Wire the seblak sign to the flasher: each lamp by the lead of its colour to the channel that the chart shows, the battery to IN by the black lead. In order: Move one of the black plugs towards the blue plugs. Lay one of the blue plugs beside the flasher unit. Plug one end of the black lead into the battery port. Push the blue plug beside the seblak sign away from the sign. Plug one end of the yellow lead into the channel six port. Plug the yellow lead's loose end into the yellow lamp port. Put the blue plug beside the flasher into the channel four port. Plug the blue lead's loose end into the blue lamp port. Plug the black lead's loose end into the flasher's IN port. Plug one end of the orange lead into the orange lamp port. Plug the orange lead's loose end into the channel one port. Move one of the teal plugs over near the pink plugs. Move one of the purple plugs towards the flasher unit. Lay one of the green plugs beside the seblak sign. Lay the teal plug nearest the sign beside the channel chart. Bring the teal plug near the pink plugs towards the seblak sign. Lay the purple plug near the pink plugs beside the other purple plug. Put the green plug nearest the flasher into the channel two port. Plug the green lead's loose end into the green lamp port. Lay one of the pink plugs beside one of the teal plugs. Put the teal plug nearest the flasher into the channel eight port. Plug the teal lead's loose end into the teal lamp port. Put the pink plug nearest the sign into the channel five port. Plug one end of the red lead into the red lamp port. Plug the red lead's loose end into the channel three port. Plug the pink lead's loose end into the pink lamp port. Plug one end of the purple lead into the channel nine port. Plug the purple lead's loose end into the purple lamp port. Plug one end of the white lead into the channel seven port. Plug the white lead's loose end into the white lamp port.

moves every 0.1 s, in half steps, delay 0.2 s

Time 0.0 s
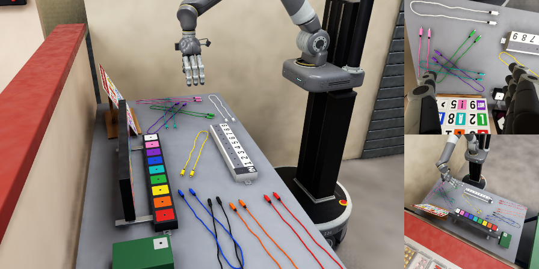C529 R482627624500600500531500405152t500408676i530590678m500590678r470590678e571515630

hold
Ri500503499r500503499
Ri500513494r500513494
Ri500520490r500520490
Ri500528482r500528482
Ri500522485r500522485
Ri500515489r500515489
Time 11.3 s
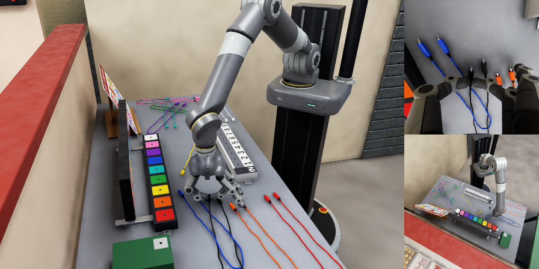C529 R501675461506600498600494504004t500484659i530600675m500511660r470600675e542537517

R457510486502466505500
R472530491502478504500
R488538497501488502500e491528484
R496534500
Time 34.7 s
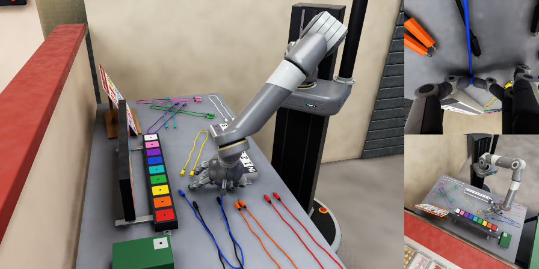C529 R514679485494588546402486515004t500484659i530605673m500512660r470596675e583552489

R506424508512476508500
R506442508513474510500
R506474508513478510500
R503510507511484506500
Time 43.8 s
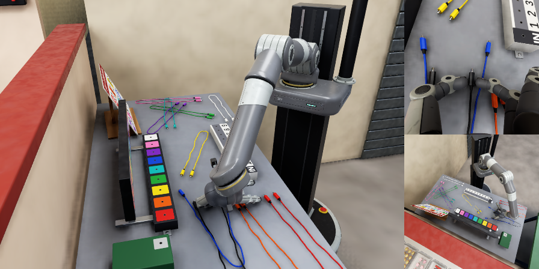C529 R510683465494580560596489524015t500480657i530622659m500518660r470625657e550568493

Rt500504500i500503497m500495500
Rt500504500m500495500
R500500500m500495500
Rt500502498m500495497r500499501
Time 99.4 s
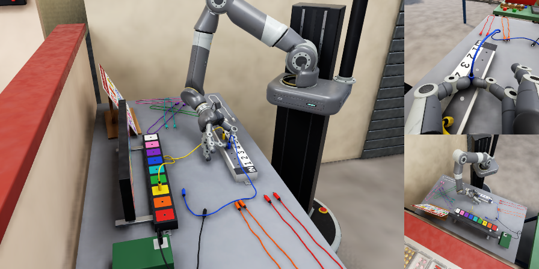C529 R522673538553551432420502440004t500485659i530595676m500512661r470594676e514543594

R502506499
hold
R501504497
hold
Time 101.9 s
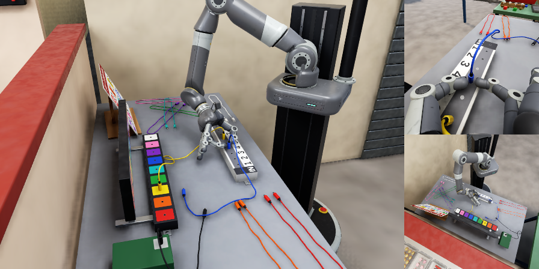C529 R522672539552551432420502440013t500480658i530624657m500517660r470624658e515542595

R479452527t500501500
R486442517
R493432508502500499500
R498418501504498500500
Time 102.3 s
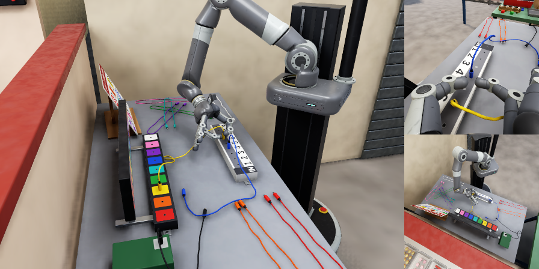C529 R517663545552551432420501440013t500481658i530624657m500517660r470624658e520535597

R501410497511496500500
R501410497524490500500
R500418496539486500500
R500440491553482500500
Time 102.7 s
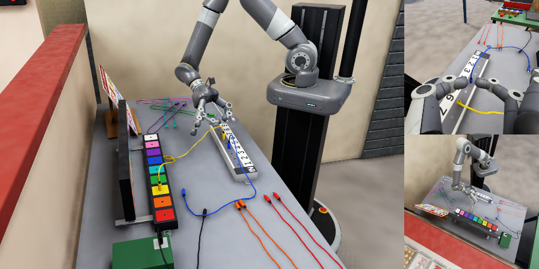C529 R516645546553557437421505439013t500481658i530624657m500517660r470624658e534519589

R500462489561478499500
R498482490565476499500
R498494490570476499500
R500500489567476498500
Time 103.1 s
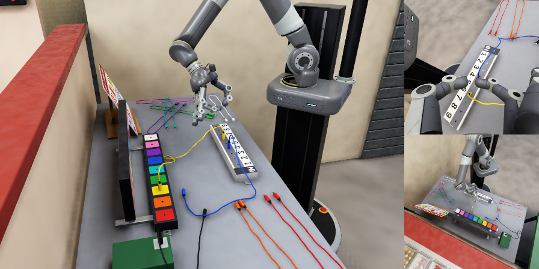C529 R517633545559576472430531436013t500481658i530624657m500517660r470624658e545511573

R498502486563474498500
R493504479552472499500
R486504464533470501500
R476502445504468505500
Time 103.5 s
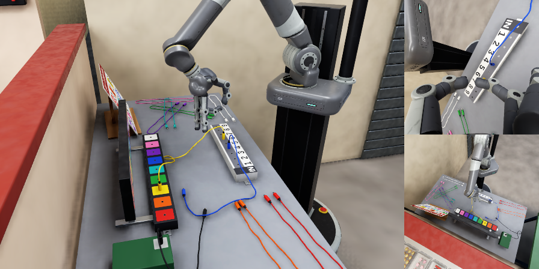C529 R516633544560577521441561447013t500481658i530624657m500517660r470624658e541515558

R465500426477464508500
R456498412458458510500
R452498403449454509500
R451498399447450513500
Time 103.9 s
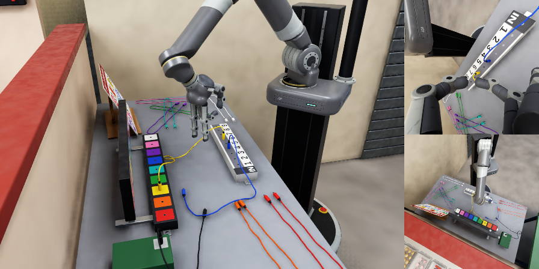C529 R509633531549581533453556432013t500481658i530624657m500517660r470624658e540517552

R451500399446448517500
R450498398449448523500
R448500398452446526500e498498514
R448502398456444529500
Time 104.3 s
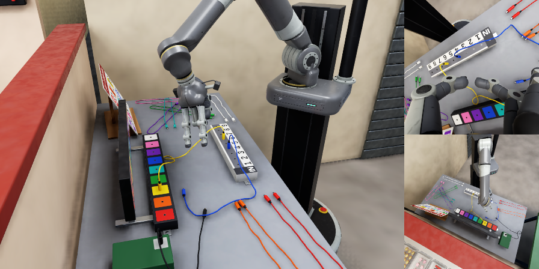C529 R498633508530594514483520404013t500481658i530624657m500517660r470624658e541516553

R448510398458444530500
R451526401462446532500
R456546410467452534500
R466570430475462528500
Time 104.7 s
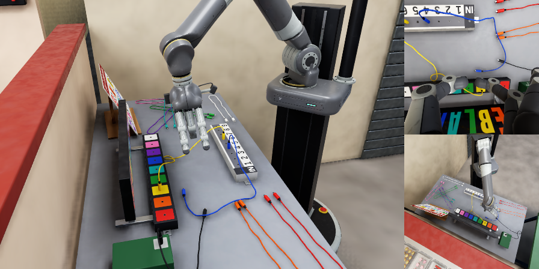C529 R486634485509599492524490404013t500481658i530624657m500517660r470624658e537519554

R479588453483474521500
R487596475490486513500
R494594492
R500586500
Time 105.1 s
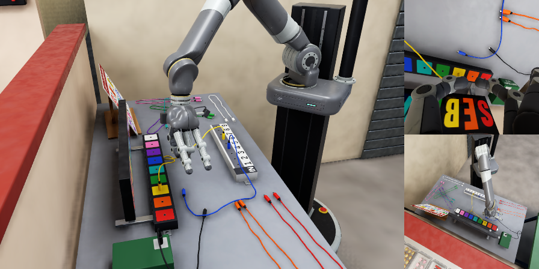C529 R479651471496597478550483415013t500481658i530624657m500517660r470624658e529527550

R503574501
R502552504
R501530502
hold
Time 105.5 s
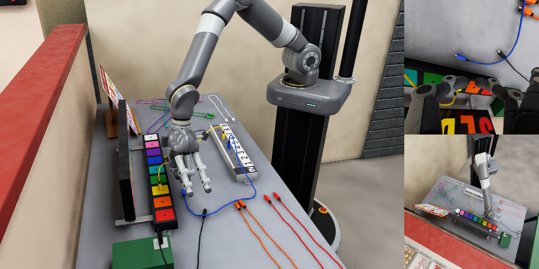C529 R479668470495597477551483416013t500481658i530624657m500517660r470624658e524535546

hold
R500508500496512511500t500502500m500498500
R500514500493522518500t500502498m500496498
R502512499492526521500t500507496i500495504m500488494r500498502
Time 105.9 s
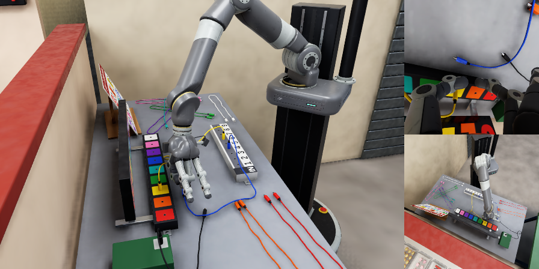C529 R478671470493597477550483415013t500481658i530624657m500517660r470624658e525534544

R500512500495526522500t500502499i500499500m500496498r500500499
R500512500496524520500t500507497i500495504m500490495r500498502
R502510499495522518500t500499501i500503498m500502502r500502498
R500508500495520518500t500499502m500505504r500505496
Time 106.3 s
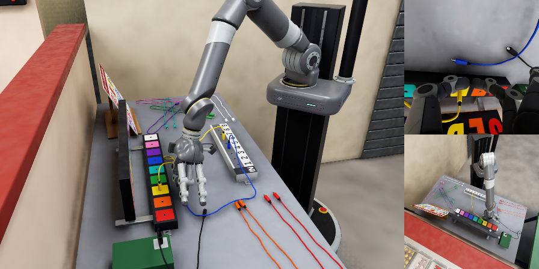C529 R478674470474593475536485408001t500485656i530622659m500509657r470622660e537530530

R498508501495518518500m500506504r500504496
R499510498497520517500i500501499
R499510498497522517500
R499510498496522520500
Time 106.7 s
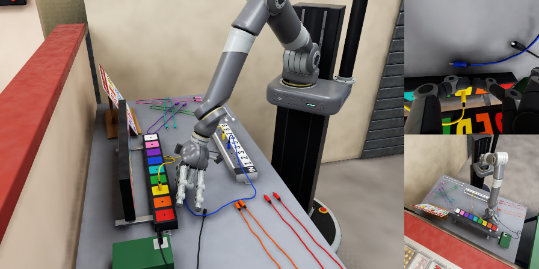C529 R477676471459588476523484404004t500485658i530625657m500512660r470624658e553532513

R497512499496522520500
R497512499496516515500i500502498
R497512499498508510500
R498516501
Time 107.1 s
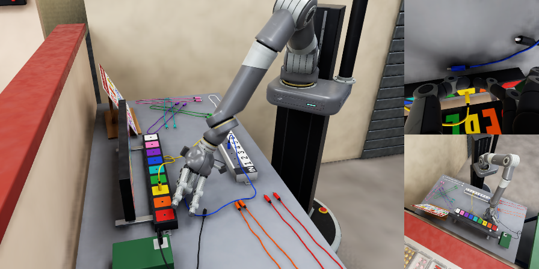C529 R477678470446582480510483402005t500484658i530623659m500513660r470625657e569541498

R500518500
R501514502i500503497
R503510501
R506510504
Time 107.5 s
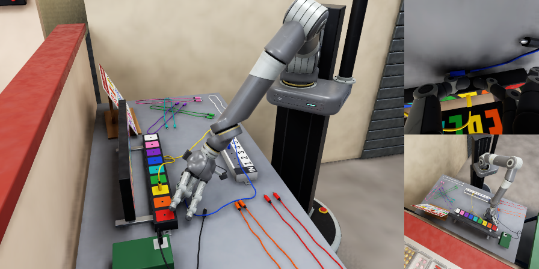C529 R476681470443580481508483402005t500485658i530623659m500513660r470625657e571545495

R512508508
R522508514
R528510518t500498501
R534512522t500497502
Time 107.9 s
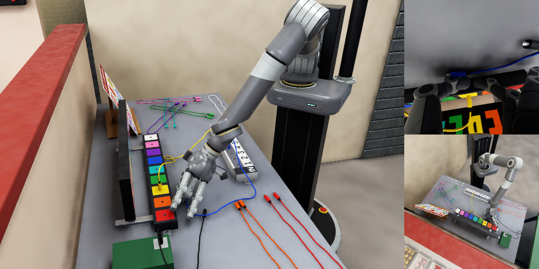C529 R478681471443580481509483402003t500486657i530622659m500513660r470625657e572544495

R535510524t500496502
R536510526t500495503e519496498
R536508528e519496498
R536502526e522494499
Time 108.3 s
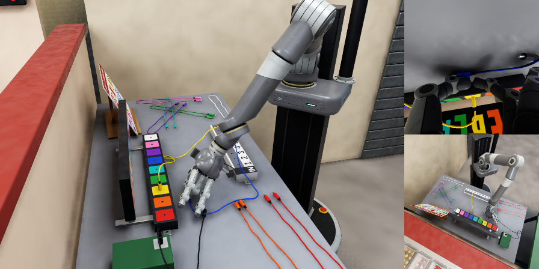C529 R485682476443580482508483402004t500486657i530622659m500513660r470625657e577543495

R531498521t500501500i500502498e521492502
R513492510i500504496e511492504
R497480499e505482511
R494460496i500504496e505466522
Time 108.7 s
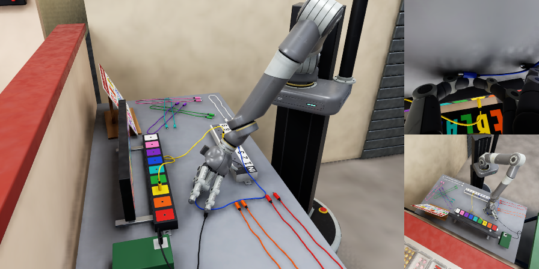C529 R492682480443580481508482402007t500483659i530622659m500513660r470625657e581541495

R497452497e508462527
R499470498e506476517
Re502494504
hold
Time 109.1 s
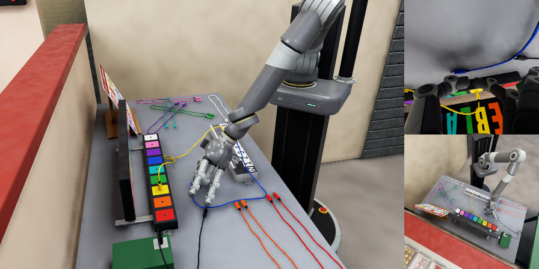C529 R491674480443580481508482402006t500484658i530622659m500513660r470625657e582534500

hold
hold
hold
hold
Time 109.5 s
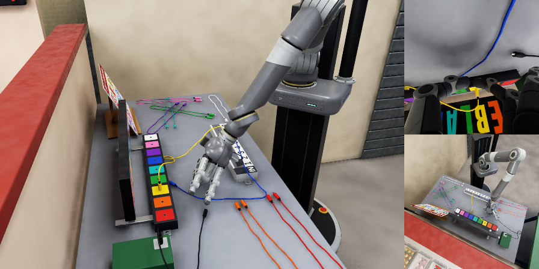C529 R491674480443580481508483402006t500484658i530622659m500513660r470625657e582534500

R500490500
R500476500
R497460499504498494500
R495452498507498486500
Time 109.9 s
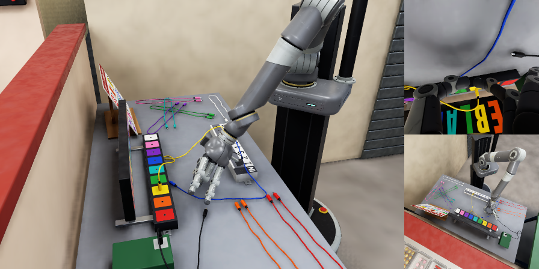C529 R491672480443580481508483402006t500484658i530622659m500513660r470625657e583533501

R492454497508496479500
R492460497510494474500
R488462497512494473500e422460581
R487464495511494471500e431476566
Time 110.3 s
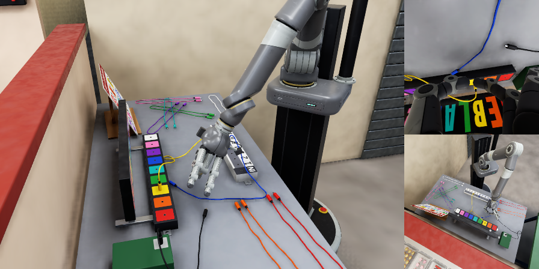C529 R490663479453587484509487401006t500484658i530622659m500513660r470625657e572520516

R490466491512492468500e434490554
R487464490514488463500e432502544
R482460488514484463500
R476456485509474472500
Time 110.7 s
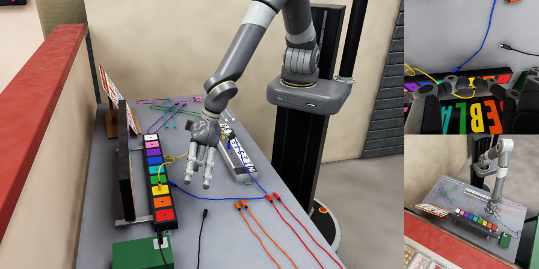C529 R488655478473596491513495401006t500484658i530622659m500513660r470625657e558518528

R469460481504466485500
R470486483492464497500
R476520485483468506500
R483556492485480505500i500503497
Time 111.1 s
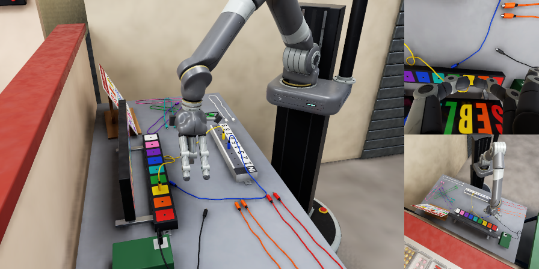C529 R483647475491599493534497406006t500484658i530622659m500513660r470625657e549520532

R491580495490490502500i500504496
R497588497494496501500
R500582500
R503560501
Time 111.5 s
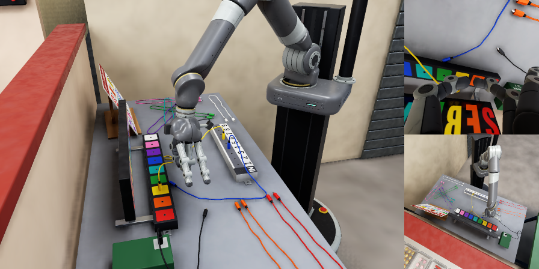C529 R479660473490598483546490412006t500484658i530622660m500513660r470625657e540526533

R503536501
R501516502
hold
hold
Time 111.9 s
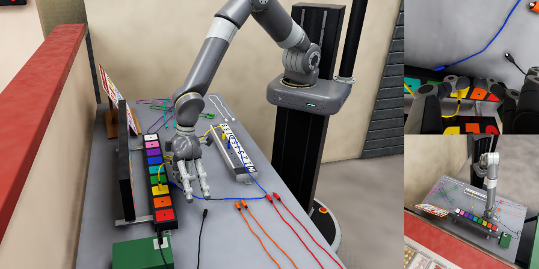C529 R480671473490598482546489412006t500484658i530622660m500513660r470625657e536531530

hold
R502520499
R500538500
R500544500
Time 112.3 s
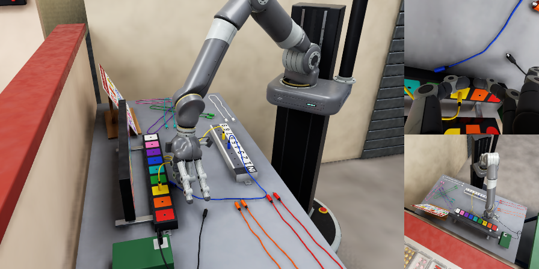C529 R480673473490598482546489412006t500484658i530622660m500513660r470625657e535532530

R500540500
R500532500
R500522500
R500514500
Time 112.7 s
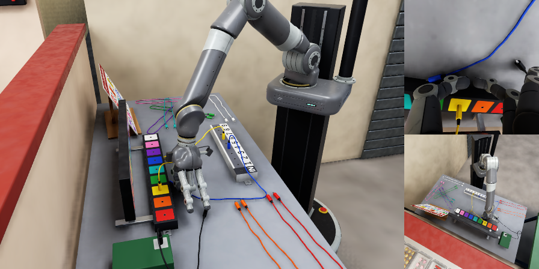C529 R480682473490598482546489412006t500484658i530622660m500513660r470625657e532537528

R501508502
R502502505
R504500509
R507500516
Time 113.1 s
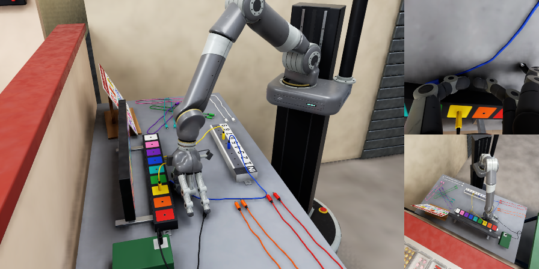C529 R480684473490598482546489412005t500484658i530622660m500513660r470625657e531538528

R509500525
R510500533
R512500536
R514500537t500500499
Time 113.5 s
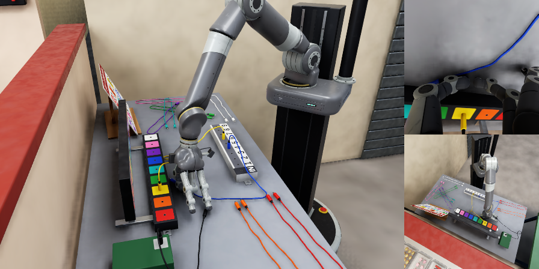C529 R482684478490598482546489412005t500484658i530622660m500513660r470625657e531536530

R514500537
R513500538
R514502536
R514500536
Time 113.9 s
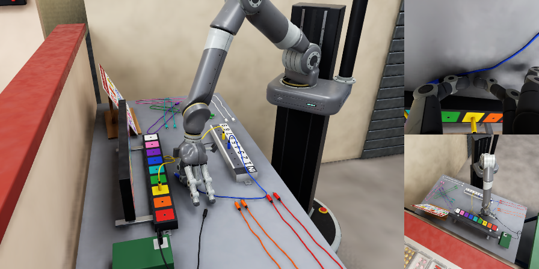C529 R485684487490598482546489412005t500485657i530622660m500513660r470625657e531533535

R513500538t500500501
R513500538
R512500532
R504498509
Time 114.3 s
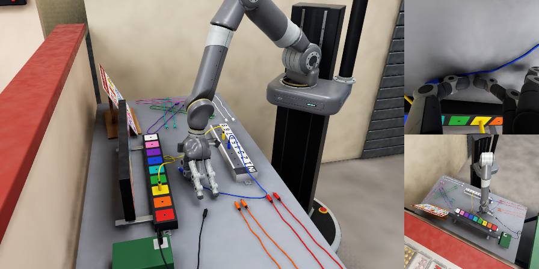C529 R488684495490598482546489412005t500485658i530622660m500513660r470625657e531530540

R496494486t500499500
R493486479
R494474481
R495458489
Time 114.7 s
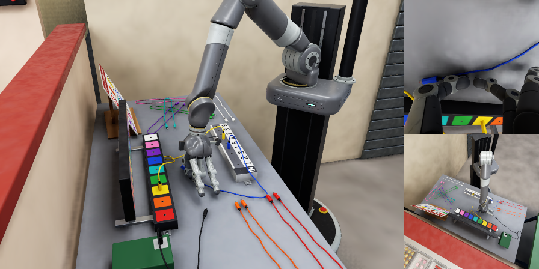C529 R487682494490598482546489412006t500484658i530622660m500513660r470625657e531529540

R498452495
R499470498t500501500
R499490498e509496496
R499500498
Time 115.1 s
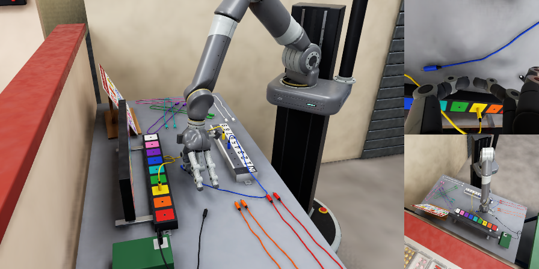C529 R487674493490598482546489412006t500484658i530622660m500513660r470625657e536524542

hold
R501498502t500496500m500505500
R500490500t500494500m500507500
R500478500t500494500m500506500
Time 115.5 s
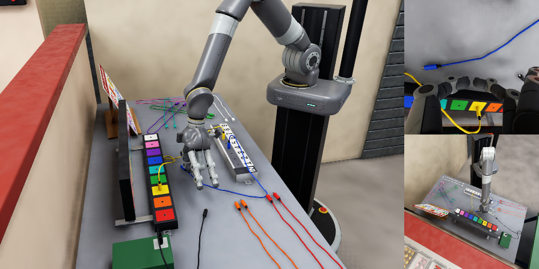C529 R487674492490598482546489412006t500484658i530622660m500514660r470625657e536524541

R500456500500502500500
R501434502502510499500
R501416502503524497500
R501406502503538497500
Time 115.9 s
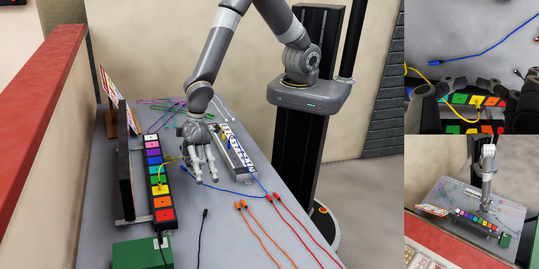C529 R487664493489598483543489411017t500479658i530622660m500519660r470625657e542519543

R498402505505554496500
R499402507505564498500
R500406504505570498500
R500414504504572500500
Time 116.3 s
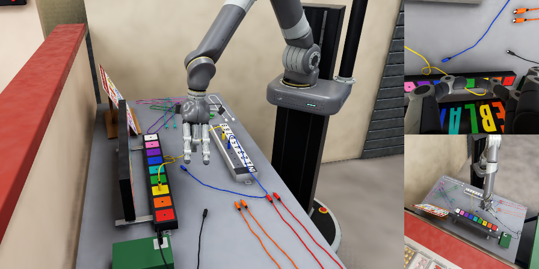C529 R487643494486598489506490401018t500479658i530622660m500520660r470625657e558510544

R499434507505570502500
R496454506503570503500
R498478505502572505500
R498492505501570508500
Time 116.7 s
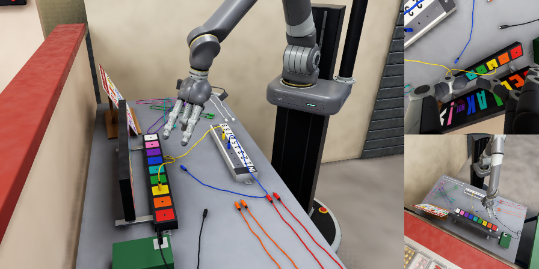C529 R486628496482598500454492412018t500478658i530622660m500520660r470625657e568507543

R499500507502568510500
R499500507501568513500
R501500506498568514500
R501502506498568516500
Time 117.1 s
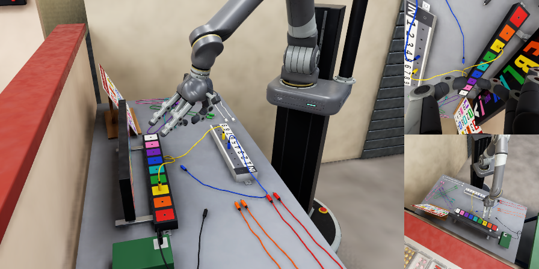C529 R486627497478597511415487449018t500478658i530622660m500520660r470625657e571508537

R499502507497568519500
R498500505496568520500
R501500506496566521500
R499502507497566523500e528520455
